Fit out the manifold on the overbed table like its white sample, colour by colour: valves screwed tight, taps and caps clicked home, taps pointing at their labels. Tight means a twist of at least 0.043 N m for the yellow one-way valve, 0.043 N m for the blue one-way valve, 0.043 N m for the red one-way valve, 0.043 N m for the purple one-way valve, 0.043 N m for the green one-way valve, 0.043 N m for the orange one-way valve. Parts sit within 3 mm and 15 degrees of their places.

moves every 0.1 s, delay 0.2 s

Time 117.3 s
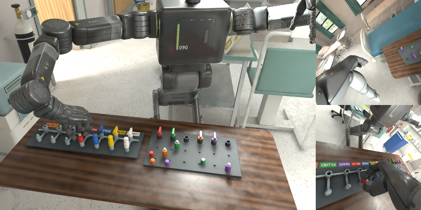C534 R436634404500600500561500579022t515528624i524565625m506565625r490543559l478541554e417572456 L610561437500600500491500600096t515512623i521394624m504394625r487393622l472396602e666557491

R501498501501436501500r500500503e516484486
R501498501500436501500r500500502l500500502
R501498501500436501500r500500502
R501498501500436500500e495488508
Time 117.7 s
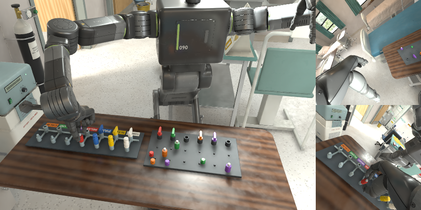C534 R436634404500600500491500600023t515528624i524566625m506566625r490541564l479539558e422570450 L610562437500600500491500600096t515512623i521394624m504394625r487393622l472396602e666557491

R500499501500436500500r500499501
R500498501500436500500r500499501
R500499502500436500500
R501499502500437500500
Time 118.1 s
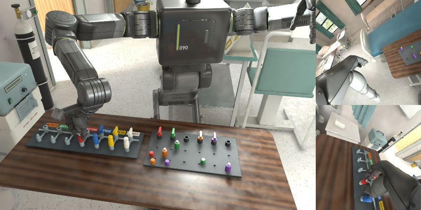C534 R436634404500600500413500550023t515528624i524566625m506566625r490540566l478539559e419564454 L610562437500600500491500600096t515512623i521394624m504394625r487393622l472396602e666557491

R500499502500437500500
R500499501500436500500
R500499501500436500500
R500501502500436500500
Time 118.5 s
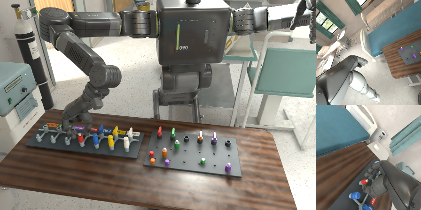C534 R436634404500600500405500468023t515528624i524566625m506566625r490540566l478539559e408566469 L610561437500600500491500600096t515512623i521394624m504394625r487393622l472396602e666557491

R499502501499437500500
R498505500499441500500
R498506499499445500500
R498506498499459500500
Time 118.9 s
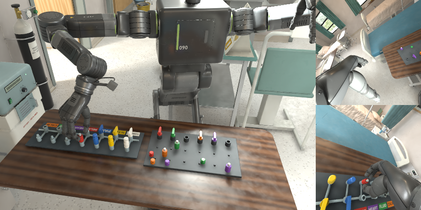C534 R436635405500600500461500408023t515528624i524566625m506566625r490540566l478539559e399576491 L609561438500600500491500600096t515512623i521394624m504394625r487393622l472396602e666557491

R499503498499477499500
hold
hold
hold
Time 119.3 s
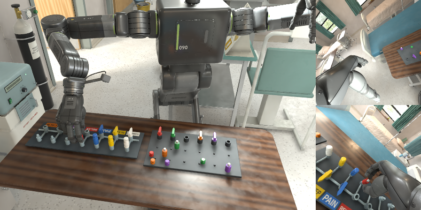C534 R436637404500600499497499400023t515528624i524566625m506566625r490540566l478539559e398579498 L609561437500600500491500600096t515512623i521394624m504394625r487393622l472396602e666557491

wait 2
R500500501
hold
R500500500
hold
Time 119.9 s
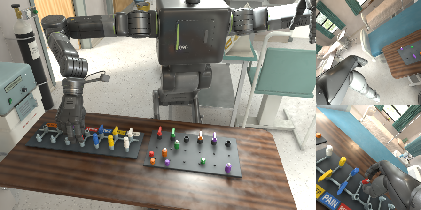C534 R436637404501600499497499400023t515528624i524566625m506566625r490540566l478539559e398579498 L609561437500600500491500600096t515512623i521394624m504394625r487393622l472396602e666557491

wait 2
R500499500500501501500t500504500i500496500m500496500
hold
R501500500i500495500m500495500
Rt499503500i500495500m500495500
Rt499503500i500495500m500495500
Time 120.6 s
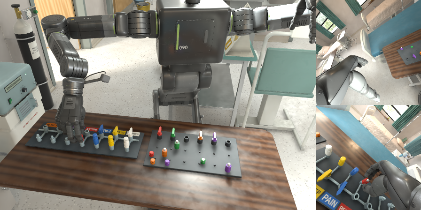C534 R436637404500600499496499400016t516531624i524562625m506562625r490540566l478539559e398579498 L609561437500600500491500600096t515512623i521394624m504394625r487393622l472396602e666557491

R501499500500503500500t500503500i500495500m500495500
R500500500501518500500t500498500i500495500m500495500
R500500500501536500500t500504499i499498499m500498499
R501500500500549500500t501511497i498496498m500496497r500500498l501500498
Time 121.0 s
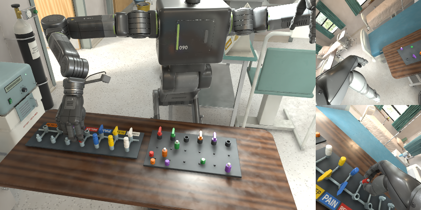C534 R436637404500600499493499400010t515533624i524558626m506558626r490540566l478539559e398579496 L609561437500600500491500600096t515512623i521394624m504394625r487393622l472396602e666557491

R501500500500556500500t502517495i498493497m500494496r500500497
R501499500500561500500i498492497m500493496r500500497l501501497
R500499499500564500500r500500497
R500500499500565501500r500500497l501500498
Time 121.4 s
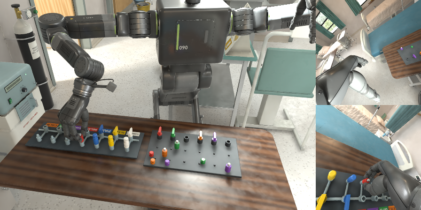C534 R436637405501600500434500425008t515535624i524557625m506557625r490540564l479539558e403573480 L610561437500600500490500600096t515512623i521394624m504394625r487393622l472396602e666557491

R500499499500564501500m499493497r500500497l500500498e530491448
R500499500500564500500r500500497l500500498
R500499500500564500500e526497465
R500500500501565500500r500501497l500501498e525495470
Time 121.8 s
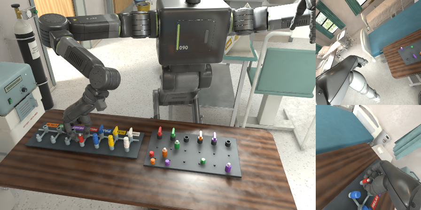C534 R436637404500600499401500489007t515534624i524557625m506556625r490540561l479540555e411570464 L610561437500600500491500600096t515512623i521394624m504394625r487393622l472396602e666557491

R500499500501564500500e523493475
R500499500500564500500
R500499500499563500500m500494497r500501499l500501498
R499500501499564500500
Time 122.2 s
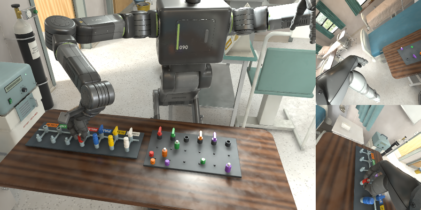C534 R436637404499600500434499575007t515534624i524557625m506556625r490541557l478541552e422568450 L610562437500600500490500600096t515512623i521394624m504394625r487393622l472396602e666557491

R499500501500563499500
R500499501500563499500t501514495r499501499e490508509
R500499501500563500500
R500500501499563500500
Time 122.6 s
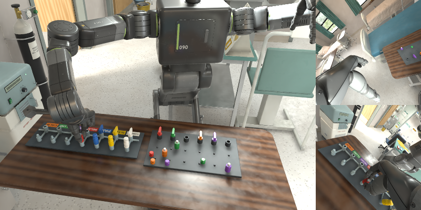C534 R436637404500600500503500600007t515535624i524557625m506556625r490542557l478542551e422572450 L610562437500600500491500600096t515512623i521394624m504394625r487393622l472396602e666557491

R500500501499563500500
R500499501500563500500
R500499501500564500500
R500499501500553500500
